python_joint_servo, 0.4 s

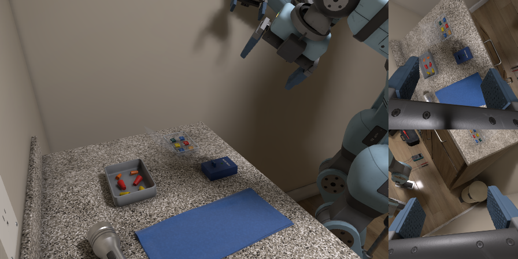R joints 38 21 -34 111 -102 89 -61, 519 -60 317, -7 73 -68, 87 38 32, 94. L joints -26 32 42 135 71 -85 95, 355 483 264, 57 -35 -74, -81 -13 -57, 94. Torso joints 495. Camera 279 1070 407, 34 -84 -43, -93 -36 -3
right.servo_j([0.658, 0.375, -0.587, 1.942, -1.786, 1.560, -1.064])
right.gripper.move(0.094)
left.servo_j([-0.452, 0.558, 0.725, 2.356, 1.246, -1.486, 1.654])
left.gripper.move(0.094)
torso.move(0.495)

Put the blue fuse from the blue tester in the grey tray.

left.servo_j([-0.380, 0.649, 0.507, 2.319, 1.047, -1.472, 1.137])
